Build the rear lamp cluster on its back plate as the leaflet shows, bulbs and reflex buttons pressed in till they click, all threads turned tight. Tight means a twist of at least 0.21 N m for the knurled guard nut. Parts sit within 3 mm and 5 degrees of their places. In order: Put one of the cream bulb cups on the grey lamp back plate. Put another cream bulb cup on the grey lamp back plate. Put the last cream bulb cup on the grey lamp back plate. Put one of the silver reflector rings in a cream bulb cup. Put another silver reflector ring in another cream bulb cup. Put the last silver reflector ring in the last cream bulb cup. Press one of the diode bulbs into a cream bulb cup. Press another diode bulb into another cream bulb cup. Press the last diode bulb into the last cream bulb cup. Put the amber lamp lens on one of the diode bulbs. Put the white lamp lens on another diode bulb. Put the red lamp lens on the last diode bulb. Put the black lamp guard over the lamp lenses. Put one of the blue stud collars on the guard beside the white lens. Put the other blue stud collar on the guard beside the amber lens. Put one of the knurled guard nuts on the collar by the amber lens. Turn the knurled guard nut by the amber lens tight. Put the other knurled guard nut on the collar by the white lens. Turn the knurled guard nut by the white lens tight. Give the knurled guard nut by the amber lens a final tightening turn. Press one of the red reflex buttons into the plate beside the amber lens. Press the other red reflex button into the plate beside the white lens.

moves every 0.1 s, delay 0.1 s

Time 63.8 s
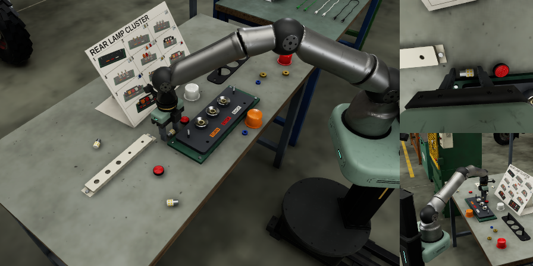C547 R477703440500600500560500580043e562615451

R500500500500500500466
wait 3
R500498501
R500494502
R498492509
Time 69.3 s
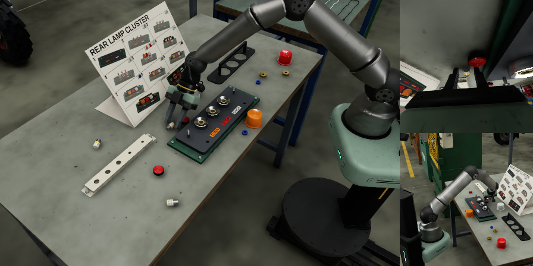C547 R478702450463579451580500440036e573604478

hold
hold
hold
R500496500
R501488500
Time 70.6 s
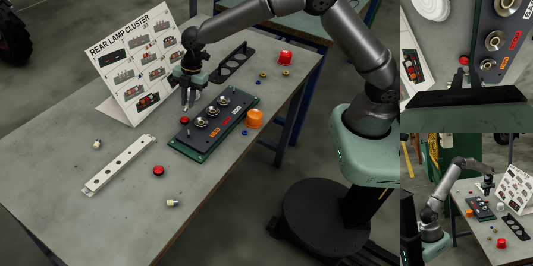C547 R495684459496600492590500457017e581588453

R533495518531489488500
R533496519531490489500
R533496518532490490500
R533497518533489491500
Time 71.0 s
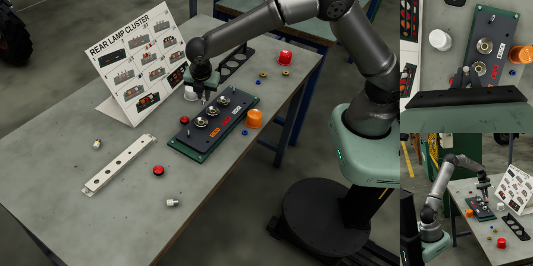C547 R510682467511592538596500472017e584586439

R531499516531490493500
R527503514526491495500
R520507511520493497500
R512510506512496498500
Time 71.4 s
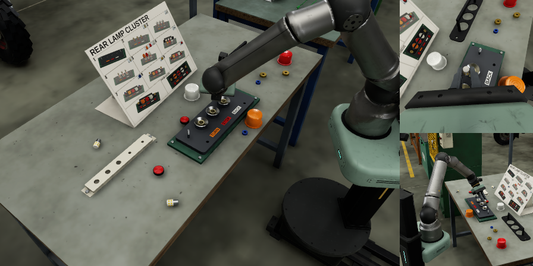C547 R523682474510568573599500486017e587586426

R505510502505498499500
R502507501
R501504500501500500500
R500502500
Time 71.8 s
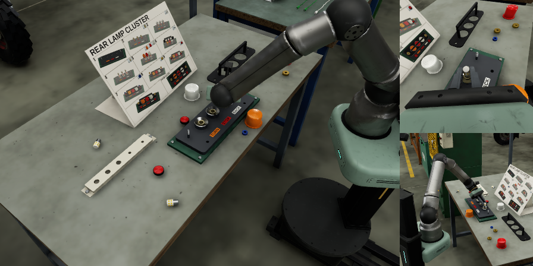C547 R525686475509562578599500489017e586588423

hold
hold
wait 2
R500502500
R500504500
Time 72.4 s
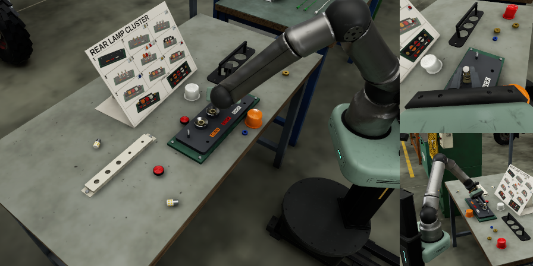C547 R525686475509561579599500489017e586589423

R500505500
R500505500
R500505500
R500505500
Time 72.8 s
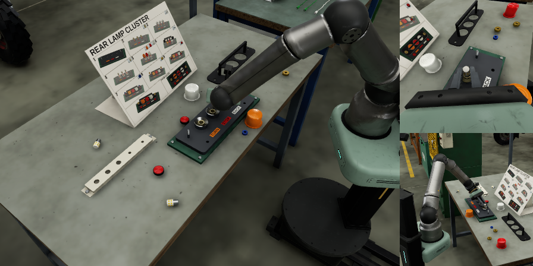C547 R525688475509561579599500489017e585590423

R500505500
R500505500
R500504500
R500504500
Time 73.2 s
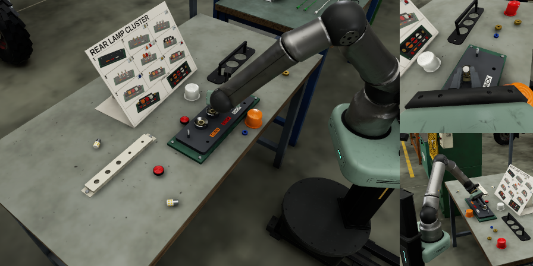C547 R525690475509561579599500489017e584591422

R500507500
R500508500
R500509500
R500508500498500500500
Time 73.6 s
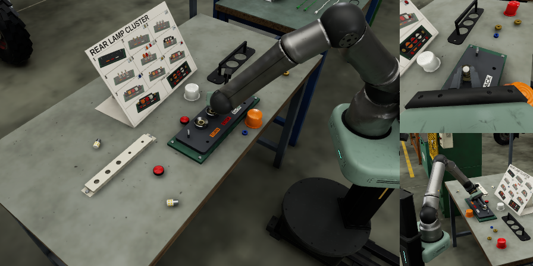C547 R525690474509560579599500489017e583592422

R500508500
R500507500
R500505500
R500503500
R500501500
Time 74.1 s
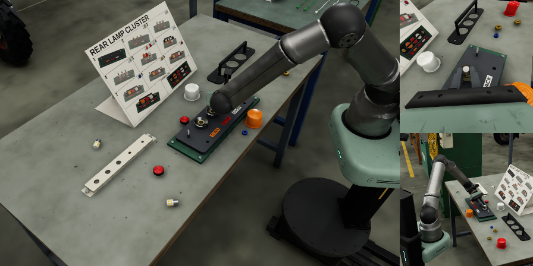C547 R525691475509560579599500488017e583591422

R500500500
hold
hold
R500500500500500500519
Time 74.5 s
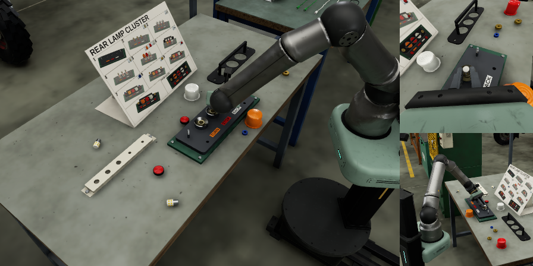C547 R525690475509561578599500489017e584591422

hold
hold
hold
R500496500
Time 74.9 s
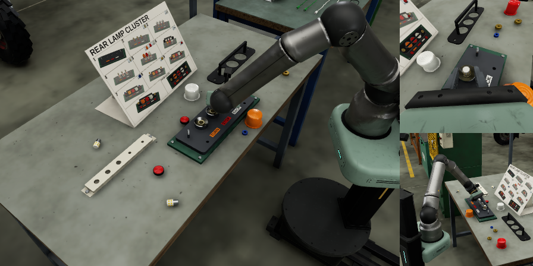C547 R525690475509561578599500489036e584591422

R500489500
R498482495499498500500e510488507
R495478487497494500500
R490481476496489500500
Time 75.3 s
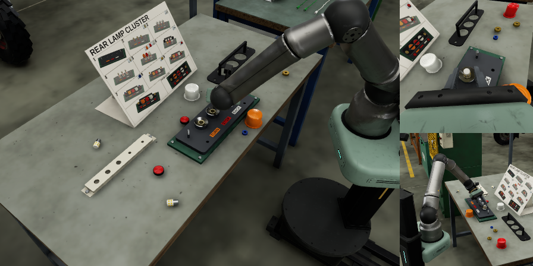C547 R524685473507562578600500491036e588586424

R486489464494483500500
R482497456492479499500
R482501454492478499500
R481504454492478498500
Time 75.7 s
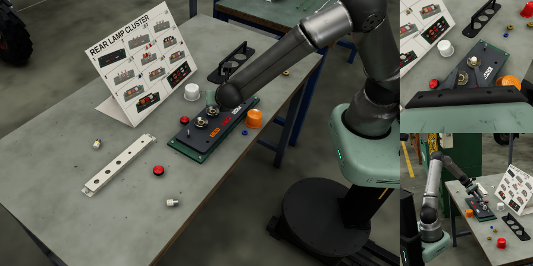C547 R517681457487570570598500518036e594581423

R482505454492478497500
R482505455492478497500
R482505454492478497500
R481505454493478496500
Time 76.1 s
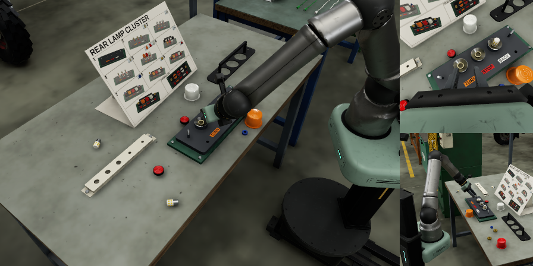C547 R509683437469578554587500549036e596581423

R481506455493478495500
R482506455493478494500
R482505455494478494500
R482505454495479494500
